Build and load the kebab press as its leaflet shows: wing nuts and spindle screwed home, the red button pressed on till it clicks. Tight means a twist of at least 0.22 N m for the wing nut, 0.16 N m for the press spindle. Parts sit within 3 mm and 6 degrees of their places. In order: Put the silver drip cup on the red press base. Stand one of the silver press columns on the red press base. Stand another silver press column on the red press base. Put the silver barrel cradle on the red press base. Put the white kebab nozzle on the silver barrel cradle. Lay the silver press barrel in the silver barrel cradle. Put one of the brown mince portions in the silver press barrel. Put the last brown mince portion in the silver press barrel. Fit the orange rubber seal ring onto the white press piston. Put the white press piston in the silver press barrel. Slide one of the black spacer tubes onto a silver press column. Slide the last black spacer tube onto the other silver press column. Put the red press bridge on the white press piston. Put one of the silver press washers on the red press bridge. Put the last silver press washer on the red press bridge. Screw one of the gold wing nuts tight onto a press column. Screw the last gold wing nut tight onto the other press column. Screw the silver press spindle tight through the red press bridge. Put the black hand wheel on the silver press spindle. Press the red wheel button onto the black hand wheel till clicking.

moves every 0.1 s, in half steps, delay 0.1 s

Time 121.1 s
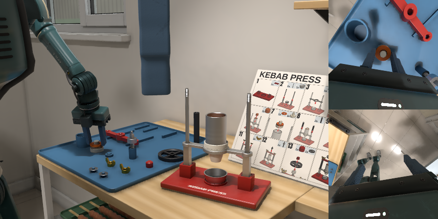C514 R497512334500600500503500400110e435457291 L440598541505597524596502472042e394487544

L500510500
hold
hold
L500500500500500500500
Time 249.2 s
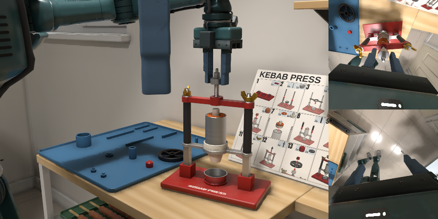C514 R497512334500600500503500400110e435456291 L530538471500600500575500434038e472490517

L500500500499390501500
L499500499500390500500e496488502
L500500500500398500482
L500498500500436500500
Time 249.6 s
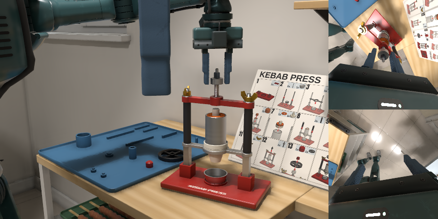C514 R497512334500600500503500400110e435457292 L530538471500600500598500521038e472489517

hold
hold
hold
hold
L500500500500546500500
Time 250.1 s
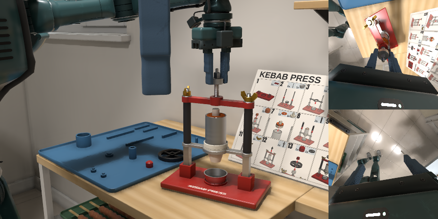C514 R497512334500600500503500400110e435457292 L530538471500600499592500538029e472488517

L500500500500592500500
L500500500500608500500
L500500500500610500500
L499500499500610500500
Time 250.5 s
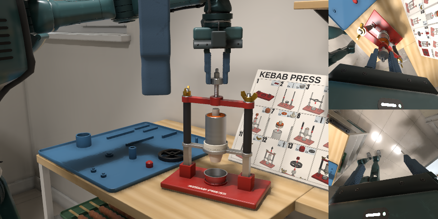C514 R497512334500600500503500400110e435457292 L530538471499600499599501485029e472489517

L499500499500610500500
L499500501500610500500
L499500501500610500500
L499500501500610500500
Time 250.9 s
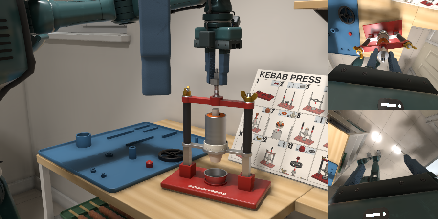C514 R497512333500600500503500400110e435457292 L530538471499600500555500417029e472490517

L497500500499610499500
L497500500499610499500e497494503
L499500501500610500500
L499500501500610500500
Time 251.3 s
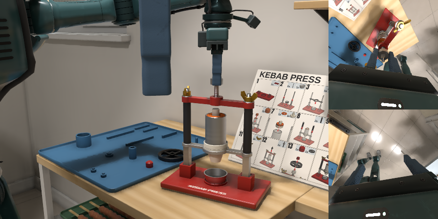C514 R497512333500600500503500400110e435457292 L530538471499600500465500406029e472490517

L499500501500610500500
L499500501500610500500
L499500501500610500500
L499500501500610500500
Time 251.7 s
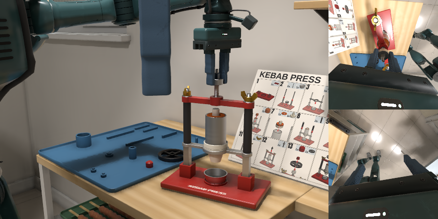C514 R497512333500600500503500400110e435457292 L530538471499600500408499462029e473491517

L499500501500610500500
L499500501500612500500
L499500501500610500500
L499500501500610500500
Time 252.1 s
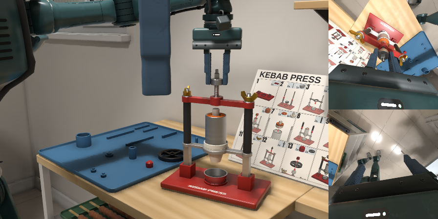C514 R497512333500600500503500400110e435457292 L530538471499600500406499534029e473492517

L499500501500610500500
L499500499499610501500e500498500
L499500499499610501500
L500500500500610500500
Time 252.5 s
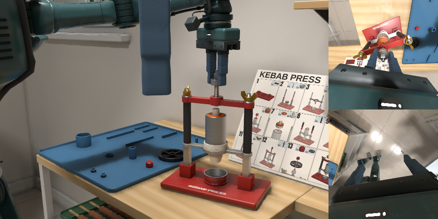C514 R497512333500600500503500400110e435456292 L530538471499600500461500592029e473493517

L500500500500602500515
L500500500500564500509
L500500500500522500500
hold
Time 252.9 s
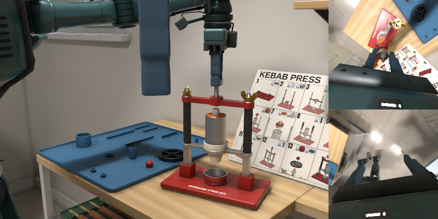C514 R497512334500600500503500400110e435456291 L530539471499600500530500595038e473493517

L500500500500492500500
L500500500500454500500
L500500500500412500500
L500500500500394500500e500496500
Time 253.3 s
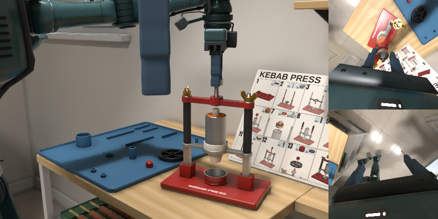C514 R497512334500600500503500400110e435456291 L530539471499600500516500599038e473493517

L500500500500390500500
L500500500500390500500
L500500500500390500500
L500500500500390500500
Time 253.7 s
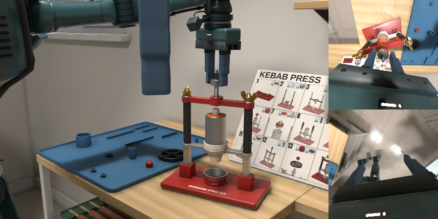C514 R497512334500600500503500400110e435456291 L530539471499600500439499579038e473492517

L500500500500388500500e500494500
L500500500500390500500
L500500500500390500500
L500500500500390500500
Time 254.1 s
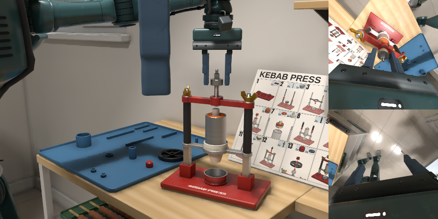C514 R497512334500600500503500400110e435456291 L530539471499600500400499508038e473492517

L500500500500390500500
L500500500501390501500
L500500500501390501500e497492500
L500500500500390500500
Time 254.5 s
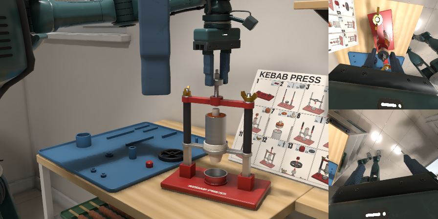C514 R497512334500600500503500400110e435457292 L530539471498600500435499424038e473491517

L500500500501390499500
L500500500500390500500
L500500500501390501500
L500500500501390501500
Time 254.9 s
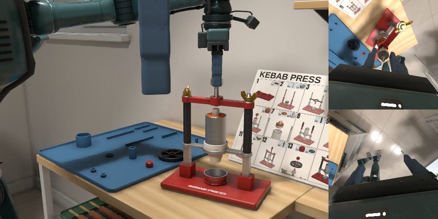C514 R497512334500600500503500400110e435457292 L530539471499600500501500400038e472491517

L500500500500390500500
L500500500500390500500
L500500500500390500500
L500500500501390501500e501492499
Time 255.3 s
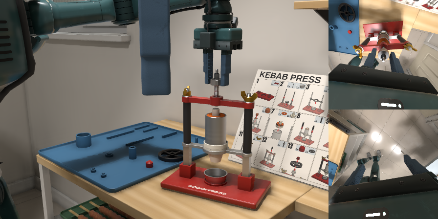C514 R497512334500600500503500400110e435457292 L530539471499600500575501434038e472491517

L500500500501390501500
L500500500500390500500
L500502500500396500482
L500500500500436500500
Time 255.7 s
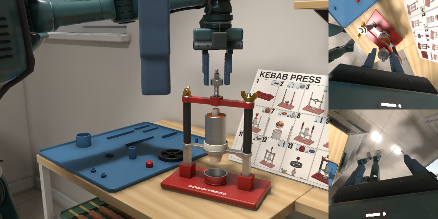C514 R497512333500600500503500400110e435456292 L530539471499600500598501521037e472490517

L500500500500478500500
hold
hold
hold
L500500500500546500500
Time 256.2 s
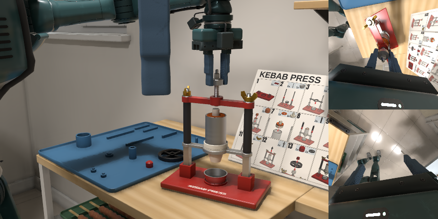C514 R497512333500600500503500400110e435456292 L530539471499600499592501539029e472490517

L500500500500592500500
L500500500500608500500
L499500499500610500500
L499500499500610500500e500498500
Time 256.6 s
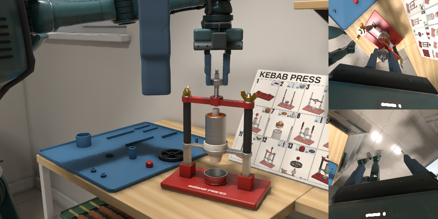C514 R497512334500600500503500400110e435456292 L530539471499600500597501475029e473491517

L500500500500612500500
L500500500499610499500
L500500500499610499500
L500500500500612500500
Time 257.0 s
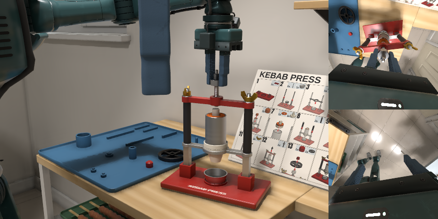C514 R497512334500600500503500400110e435456291 L530539471499600500556501417029e473491517

L499500501500612500500
L499500501497608500500
L499500501499608501500
L497500500500610500500
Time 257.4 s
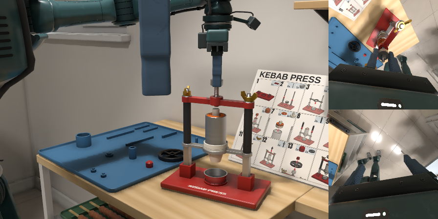C514 R497512333500600500503500400110e435456291 L530539471499600500466500406029e473492517

L497500500500610500500e500498500
L499500501499612501500
L499500501499610501500
L497500500500610500500
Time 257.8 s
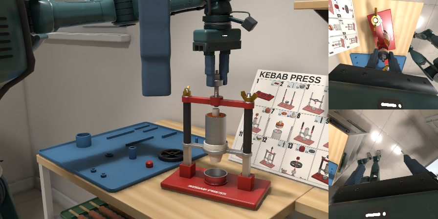C514 R497512333500600500503500400110e435456292 L530539471499600500407499462029e473492517

L497500500500612500500
L499500501499610501500
L499500501499610501500
L500500500500610500500e501498499
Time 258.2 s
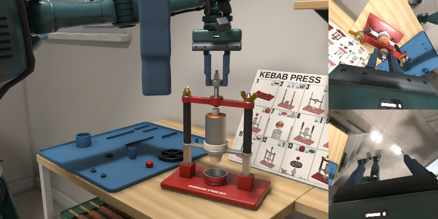C514 R497512333500600500503500400110e435456292 L530539471499600500410500543029e473493517

L499500499500610500500
L500500500500610500500
L500500500500610500500
L500500500500610500500
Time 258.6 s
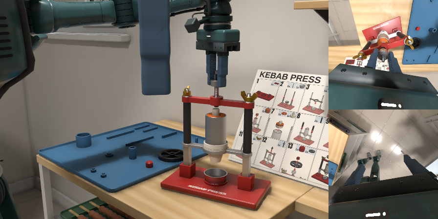C514 R497512334500600500503500400110e435456292 L530539471499600500461500592029e473493517

L500500500500602500515
L500500500500564500509
hold
hold
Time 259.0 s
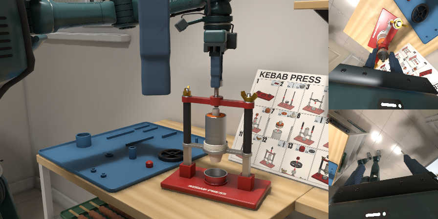C514 R497512334500600500503500400110e435456292 L530539471499600500529500596038e473493517

L500500500500492500500
L500500500500454500500
L500500500500412500500e500494500
L500500500500394500500
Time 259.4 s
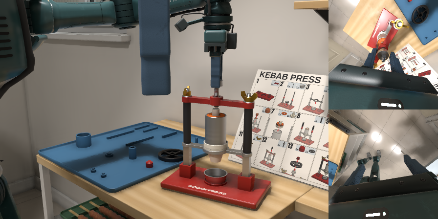C514 R497512334500600500503500400110e435456291 L530539471499600500516500599038e473493517

L500500500500390500500
L500500500500390500500
L500500500500390500500
L500500500500390500500
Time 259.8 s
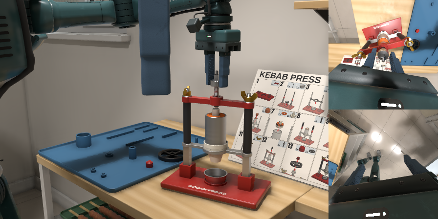C514 R497512334500600500503500400110e435456291 L530539471499600500438500579038e473493517

L500500500500390500500e501494499
L500500500500390500500
L500500500500390500500
L500500500500390500500
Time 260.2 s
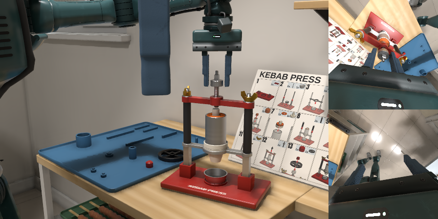C514 R497512334500600500503500400110e435456291 L530539471499600500400499508038e473492517

L500500500500390500500
L500498500500390500500e500494500
L500500500500388500500
L500500500500390500500
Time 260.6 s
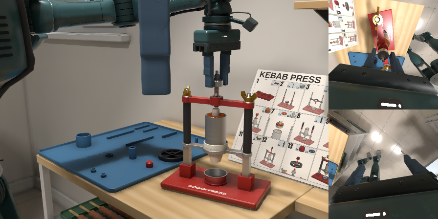C514 R497512334500600500503500400110e435456291 L530539471499600500427499431038e473492517

L500502500500390500500
L500500500500390500500
L500500500500390500500e501494499
L500498500500390500500
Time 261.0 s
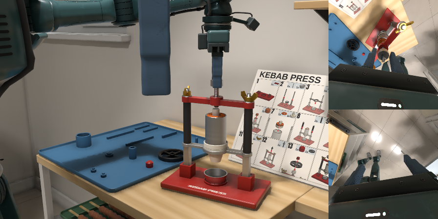C514 R497512334500600500503500400110e435456291 L530539471499600500502500400038e473492517

L500498500500390500500
L500500500500392500500
L500502500500390500500
L500500500501388501500e497490500
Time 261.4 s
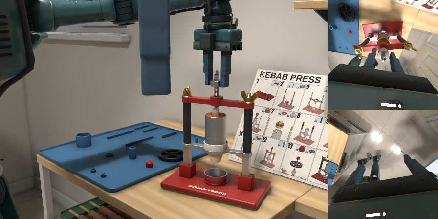C514 R497512334500600500503500400110e435456291 L530539471499600500575500434038e472491517

L500500500501390501500
L500498500500390500500
L500500500500398500482
L500500500500436500500
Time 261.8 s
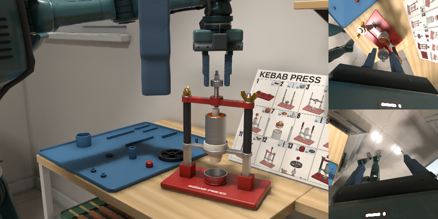C514 R497512333500600500503500400110e435456292 L530539471499600500598501521038e472490517

L500500500500478500500
hold
hold
hold
L500500500500548500500
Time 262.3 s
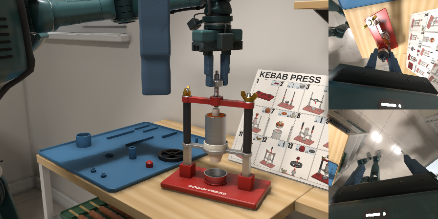C514 R497512334500600500503500400110e435456292 L530539471499600500592501539029e472490517

L499500499500594500500
L499500499500610500500
L500500500500610500500
L500500500500612500500
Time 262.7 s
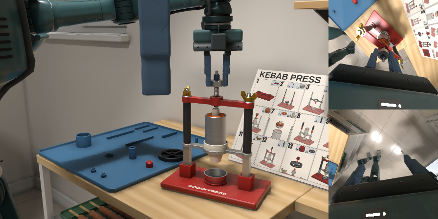C514 R497512334500600500503500400110e435456292 L530539471499600500597501474029e472491517

L500500500500612500500
L499500499500612500500
L499500499500612500500
L500500500499612501500e500500500
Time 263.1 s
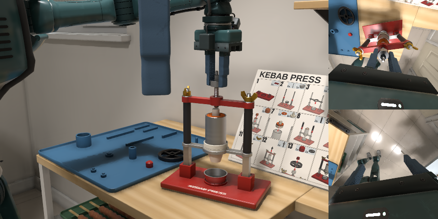C514 R497512334500600500503500400110e435456292 L530539471499600500554501416029e473491517

L500500500499610501500
L500500500499610499500
L499500499499612499500
L499500499500612500500
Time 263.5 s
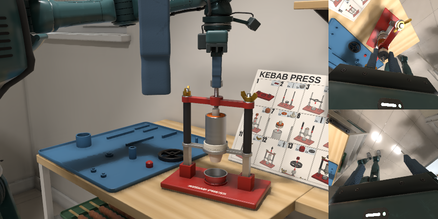C514 R497512334500600500503500400110e435456291 L530540471499600500474500404029e473492517

L500500500500612500500
L499500501499612501500
L499500501499612501500e500498500
L500500500500610500500
